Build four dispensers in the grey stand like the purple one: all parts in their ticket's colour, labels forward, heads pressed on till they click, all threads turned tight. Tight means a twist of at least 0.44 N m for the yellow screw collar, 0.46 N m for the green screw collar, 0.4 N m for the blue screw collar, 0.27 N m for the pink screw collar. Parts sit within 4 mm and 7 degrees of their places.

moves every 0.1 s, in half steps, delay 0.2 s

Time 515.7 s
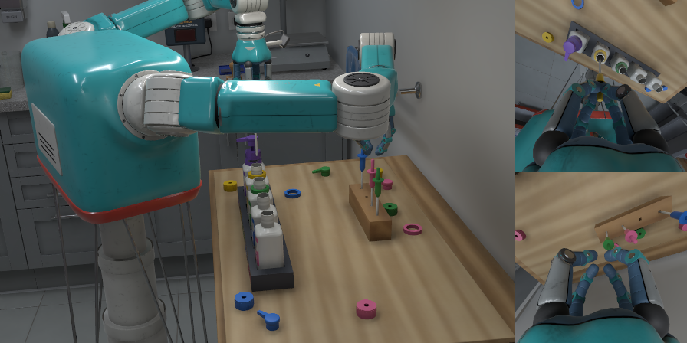C522 R555627582499600500587501549024t500481623i519500622m500518623r482500623e537578512 L491597604500600500598500480002t500506623i508500623m500490623r492500623e458550668

Li484496490m499522486r518496489
Li484496490m499522486r518496489
Li484496490m499522486r518496489
Li484496490m499522486r518496489
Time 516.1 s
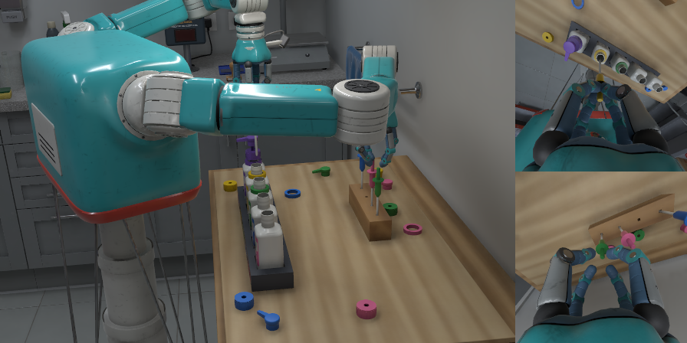C522 R555630583500600500587500549026t500480623i519500623m500519623r481500623e537580512 L491597604500600500598500480002t500506623i508500623m500490623r492500623e458550668

L497504499501500497500i484496490m499522486r518496489
L497514499502500495500i484496490m499522486r518496489
L497530499502500495500i484496490m499523486r518496489
L499546498502500495500i484496490m499523486r518496489
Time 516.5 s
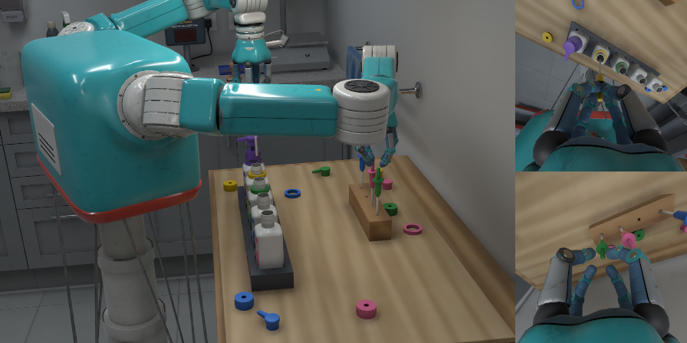C522 R555630582500600500587500549026t500480623i519500623m500519623r481500623e537580512 L491598604501600500598499480002t500506623i508500623m500490623r492500623e458550668

L499558498501500496500i484496490m499523486r518496489
L497568499i485496490m499521487r518496489
L498596505t500486491i482500488r521500486
L509500501500500500500t500486491i481500487m500522487r521500486
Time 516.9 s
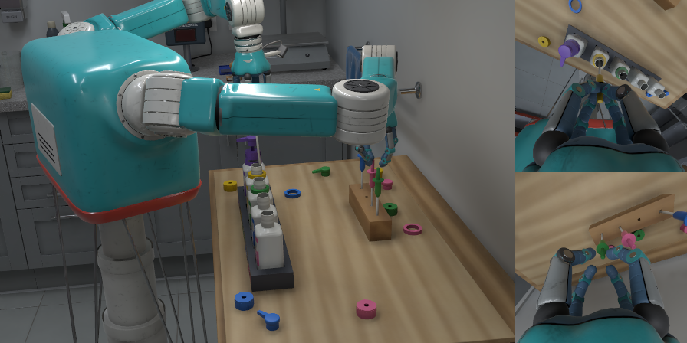C522 R555630582500600500587500549026t500480623i519500623m500519623r481500623e537579512 L490603603506600501598494480002t500505623i507500622m500490623r493500623e458553669

R505500502
Lm500523486
Lm500524485
hold
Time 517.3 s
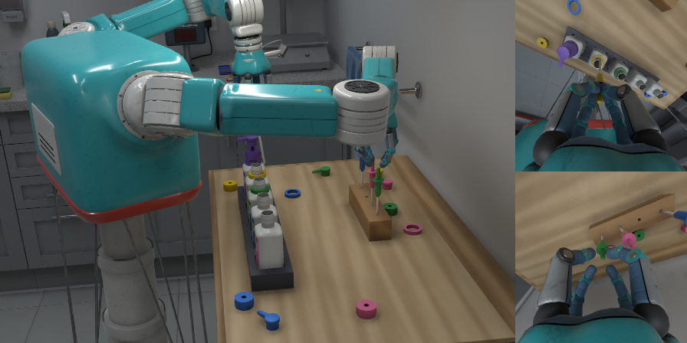C522 R556631583500600500587500549026t500480623i519500623m500519623r481500623e537580512 L492604603506600501598494480002t500504623i507500622m500489624r493500623e458553669

L498492501
L500486500
L497482499
L497480499498500501500
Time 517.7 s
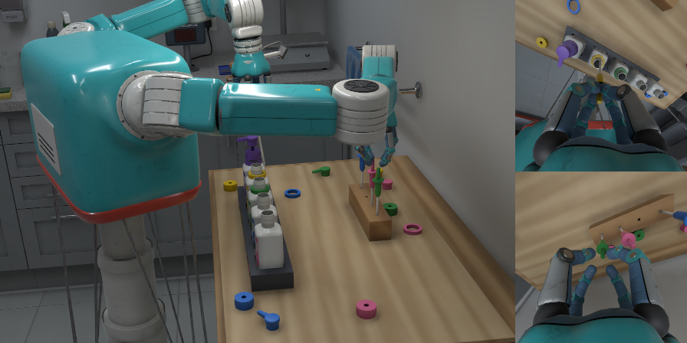C522 R556630582500600500587500549026t500480623i519500623m500519623r481500623e537580512 L492603603506600501598494480002t500505623i507500622m500489624r493500623e458552669

L497482499497500503500
L498486501496500508500
L496492501496500512500
L496496501496500512500
